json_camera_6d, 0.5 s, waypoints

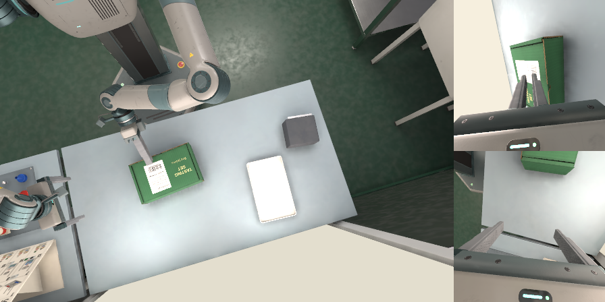R -526 163 920, -3 5 100, 37 93 -4, 128. L -294 34 1012, 27 80 53, -23 -48 85, 13. Base. Camera 1132, 0 -15 -99
{"right": {"position": [-0.526, 0.163, 0.920], "rotation": [0.930, -0.365, 0.050, 0.367, 0.929, -0.039], "gripper": 0.128}, "left": {"position": [-0.294, 0.034, 1.012], "rotation": [-0.934, 0.353, -0.052, -0.229, -0.479, 0.847], "gripper": 0.013}, "base": [0.000, 0.000, 0.000]}

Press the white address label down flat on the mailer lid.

{"right": {"position": [-0.526, 0.164, 0.921], "rotation": [0.930, -0.365, 0.052, 0.367, 0.929, -0.039], "gripper": 0.128}, "left": {"position": [-0.283, 0.062, 1.033], "rotation": [-0.933, 0.357, -0.053, -0.232, -0.482, 0.845], "gripper": 0.013}, "base": [0.000, 0.000, 0.000]}
